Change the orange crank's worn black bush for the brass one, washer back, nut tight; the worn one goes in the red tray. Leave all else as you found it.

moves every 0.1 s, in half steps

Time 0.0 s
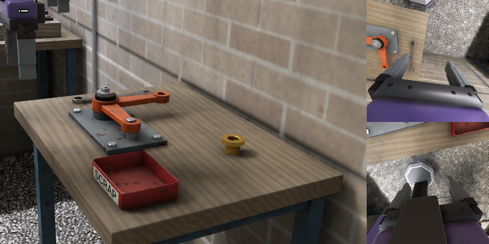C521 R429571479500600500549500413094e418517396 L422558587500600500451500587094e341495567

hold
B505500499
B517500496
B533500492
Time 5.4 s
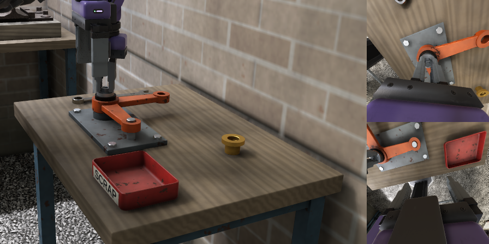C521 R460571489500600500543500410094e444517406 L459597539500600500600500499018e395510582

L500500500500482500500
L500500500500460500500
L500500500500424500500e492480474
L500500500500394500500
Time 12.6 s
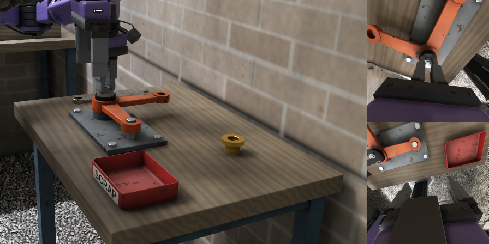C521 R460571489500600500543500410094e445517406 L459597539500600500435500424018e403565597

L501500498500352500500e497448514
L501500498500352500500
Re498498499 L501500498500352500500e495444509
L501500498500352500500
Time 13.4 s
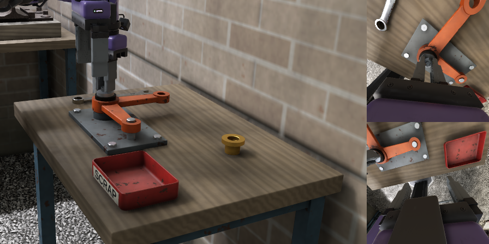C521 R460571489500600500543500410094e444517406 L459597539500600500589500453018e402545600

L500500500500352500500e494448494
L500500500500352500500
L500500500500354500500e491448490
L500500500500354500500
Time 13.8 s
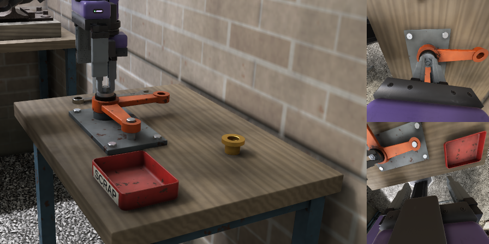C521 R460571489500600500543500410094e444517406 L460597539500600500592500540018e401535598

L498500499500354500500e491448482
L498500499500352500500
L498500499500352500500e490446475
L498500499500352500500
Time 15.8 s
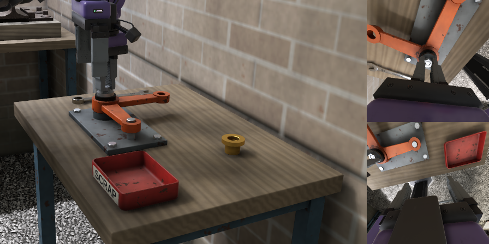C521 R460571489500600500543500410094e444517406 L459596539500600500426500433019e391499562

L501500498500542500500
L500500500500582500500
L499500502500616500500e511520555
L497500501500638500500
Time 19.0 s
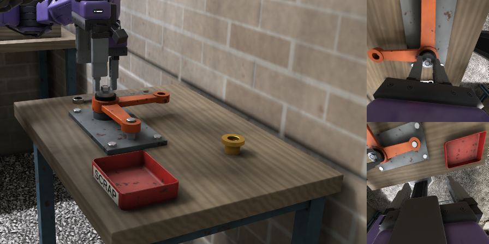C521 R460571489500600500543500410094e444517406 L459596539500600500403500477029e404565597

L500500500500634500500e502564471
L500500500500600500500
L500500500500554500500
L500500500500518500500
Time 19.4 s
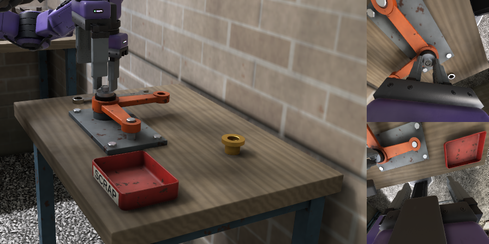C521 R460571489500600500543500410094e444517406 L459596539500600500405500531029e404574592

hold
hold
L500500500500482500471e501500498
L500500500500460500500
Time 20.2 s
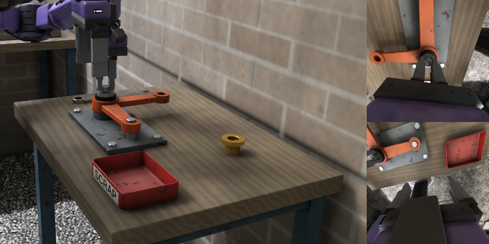C521 R460571489500600500543500410094e444517406 L460596539500600500408500460018e404569595

L500500500502352501500
L500500500500350500500e495446520
L500500500500352500500
L500500500500352500500e495444513
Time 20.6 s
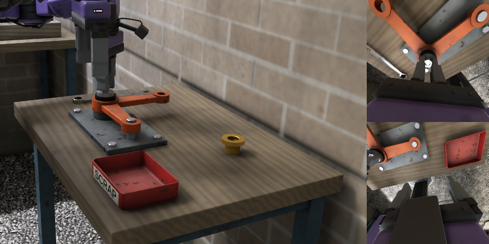C521 R460571489500600500543500410094e444517406 L460596539500600500464500407018e403560598

L498500499499352502500e494448511
L498500499499352502500
L498500499499352502500e494448504
L498500499500354500500
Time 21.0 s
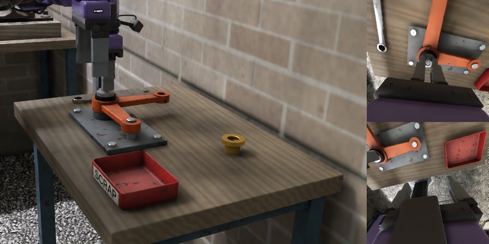C521 R460571489500600500543500410094e444517406 L460596539500600500560500420018e402550600

L498500499500354500500e495446496
L498500499499352502500
L498500499499352502500e494446492
L498500499499352502500
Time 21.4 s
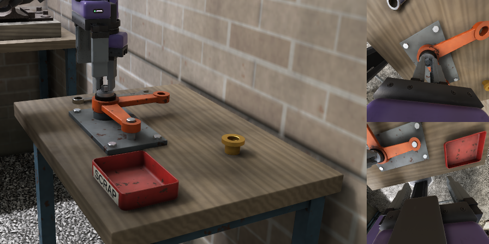C521 R460571489500600500543500410094e444517406 L460596539500600500599500485018e401539599

L501500498500354500500e494448485
L501500498500352500500
L501500498499352502500e492448480
L501500498499352502500
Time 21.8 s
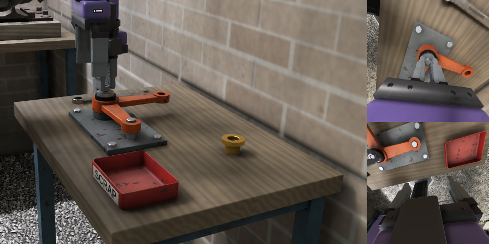C521 R460571489500600500543500410094e444517406 L459596539500600500565500576018e400529596

L500500500500354500500e490448475
L500500500500354500500
L500500500500354500500e490450469
L500500500500352500500
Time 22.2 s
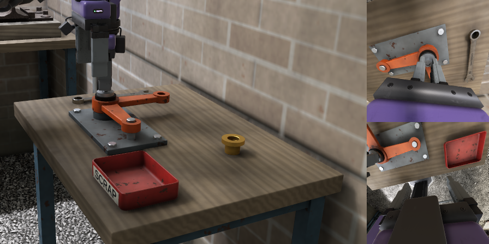C521 R460571489500600500543500410094e444517406 L459596539500600500482500598018e397520591

L500500500500352500500e489450458
R500500500 L500500500500352500500
L500500500500352500500e487452451
L500500500500354500500
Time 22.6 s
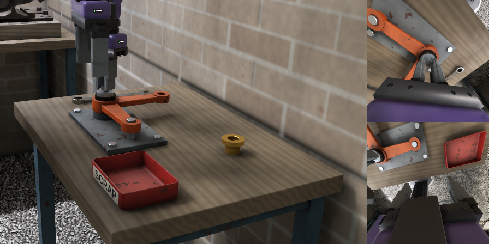C521 R460571489500600500543500410094e444517406 L459596539500600500411500547018e395511583

L500500500500354500500e486458442
L500502500500354500500
L498502499501352503500e480452400
L500502500502360501500
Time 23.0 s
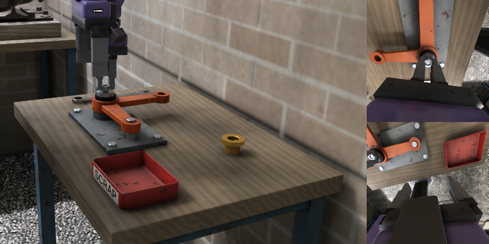C521 R460571489500600500543500410094e444517406 L460596539500600499408500460018e392503572

L500500500502402501500
hold
L500500500500486500500
hold
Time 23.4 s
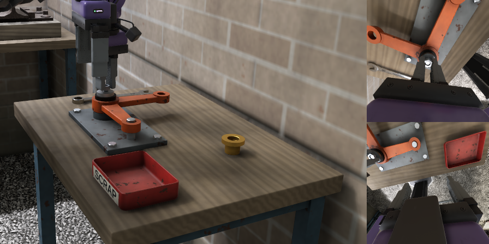C521 R460571489500600500543500410094e444517407 L460596539500600500426500433018e390499562

hold
L500502500500518500511
L500502500500542500500
L500500500500582500500
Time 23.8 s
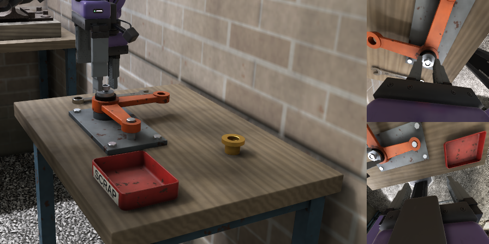C521 R460571489500600500543500410094e444517406 L460596539500600500417500444029e391500563

L500500500500616500500
L498500499500638500500e513526566
L500500500500646500500
L499500502500646500500
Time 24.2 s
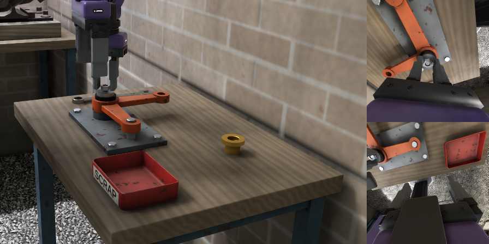C521 R460571489500600500543500410094e444517406 L459596539500600500403500523029e393503573

L499500502500646500500e516542565
L500500500500646500500
L500500500500648500500e515552560
L500500500500648500500
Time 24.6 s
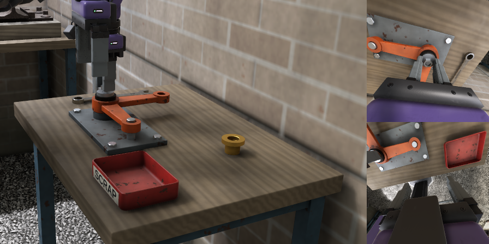C521 R460571489500600500543500410094e444517406 L459596539500600500457500590029e395511584

L500500500500648500500e515556549
L500500500500646500500
L500500500500646500500e513558541
L500500500500646500500
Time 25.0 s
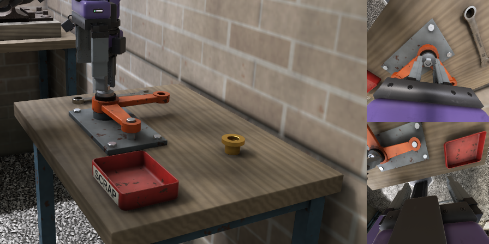C521 R460571489500600500543500410094e444517406 L459596539500600500543500590029e398520592

L500500500500646500500e512558532
L500500500500648500500
L500500500500648500500e510560525
L500500500500648500500
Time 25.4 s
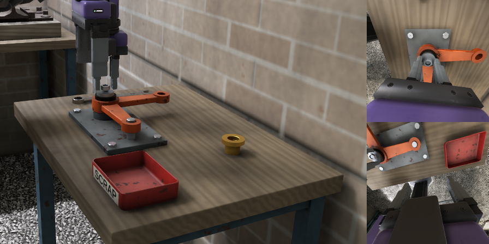C521 R460571489500600500543500410094e444517406 L460596539500600500598500522029e400530597

L499500502500646500500e509560518
L500500500500646500500
L500502500500646500500e509558510
L500502500500648500500
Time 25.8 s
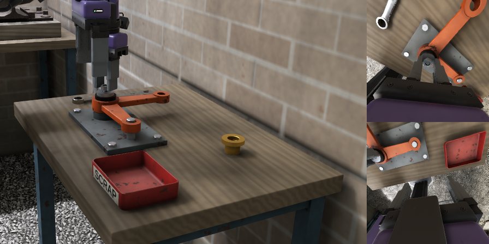C521 R460571489500600500543500410094e444517406 L460596539500600500578500438029e401540599

L498502499500648500500e506560506
L500500500500648500500
L500500500500648500500e507558498
L500500500500648500500
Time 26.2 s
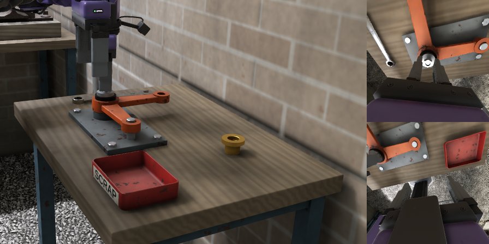C521 R460571489500600500543500410094e444517406 L460596539500600500500500400029e403550599

L498500499498646499500e504562495
L498500499498646499500
L500500500500646500500e505562487
L500502500501648498500
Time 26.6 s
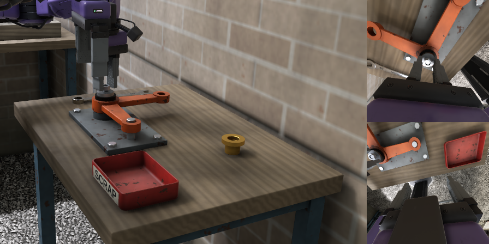C521 R460571489500600500543500410094e444517406 L459596539500600500422500437029e403560598

L501500498500646500500
L500500500500642500500e502550482
L498500499500634500500e505564468
L500500500500600500500
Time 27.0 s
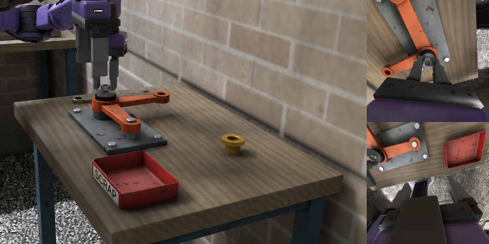C521 R460571489500600500543500410094e444517406 L459596539500600500401500517029e404570595

L500500500500554500500
hold
L500500500
hold
L500500500500500500471
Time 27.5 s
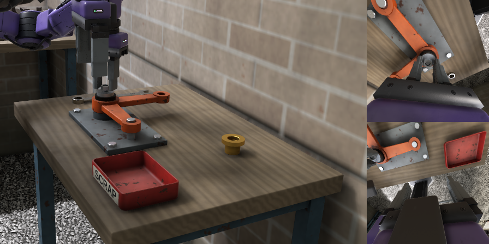C521 R460571489500600500543500410094e444517406 L459596539500600500405500531029e404574592

L500500500500488500500
L500500500500470500500e499498502
L500500500500434500500
L500500500500398500500
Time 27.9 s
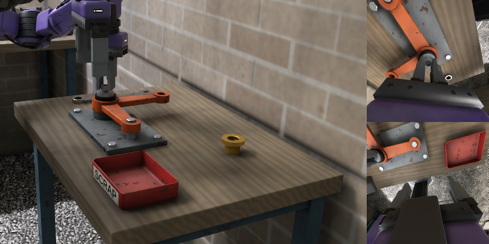C521 R460571489500600500543500410094e444517406 L459596539500600500401500515018e404573593

L500500500500372500500e498456523
L500498500500362500500
L500498500500358500500e497450520
L500498500500358500500
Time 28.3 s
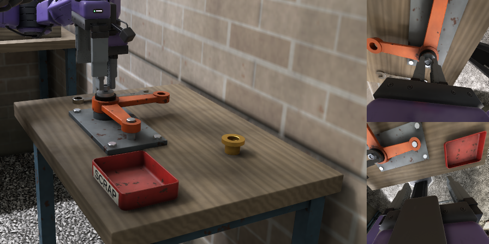C521 R460571489500600500543500410094e444517406 L459596539500600500420500440018e404565597

L500498500500358500500e497448514
L500498500500360500500
L500498500500360500500e495444509
L500498500500360500500e495444507
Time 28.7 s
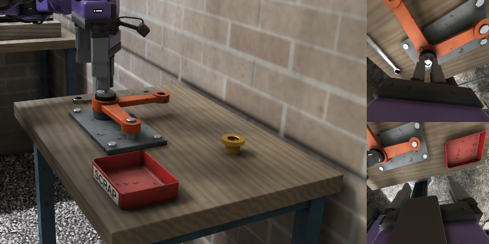C521 R460571489500600500543500410094e444517406 L460596539500600500494500400018e403555599

L500498500500358500500e497446501
L500498500500358500500
L500498500500358500500e494446500
L500496500500358500500
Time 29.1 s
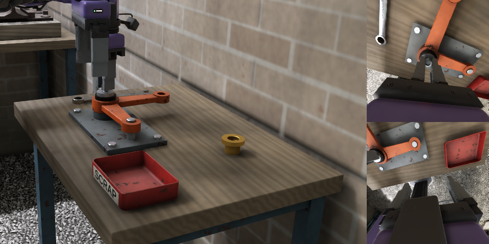C521 R460571489500600500543500410094e444517406 L460596539500600500572500430018e402546600

L500496500500360500500e494446494
L500496500500360500500e495448490
L500496500500360500500
L500496500500358500500e492446487
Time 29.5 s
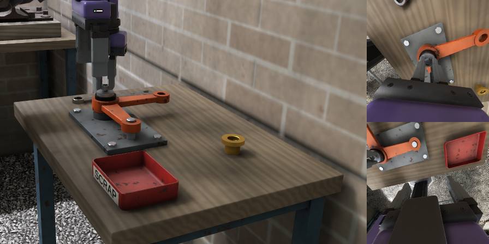C521 R460571489500600500543500410094e444517406 L459596539500600500600500508018e401536598

L501496498500358500500
L501496498500358500500e489446482
L501496498500358500500
L500496500500360500500e490448475
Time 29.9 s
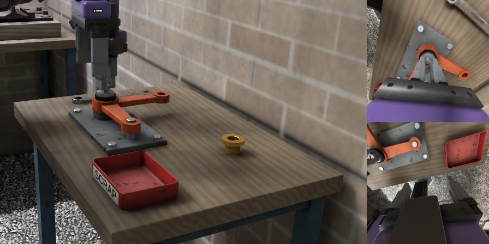C521 R460571489500600500543500410094e444517407 L459596539500600500558500581018e399527595

L500496500500360500500
L500496500500360500500e487450470
L500496500500358500500
L500496500500358500500e486450461
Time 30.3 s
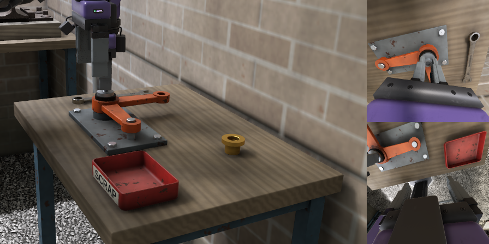C521 R460571489500600500543500410094e444517406 L459596539500600500477500597018e397517590

L500494500500358500500
L500494500500360500500e486452455
L500494500500360500500
L500494500500360500500e485456446
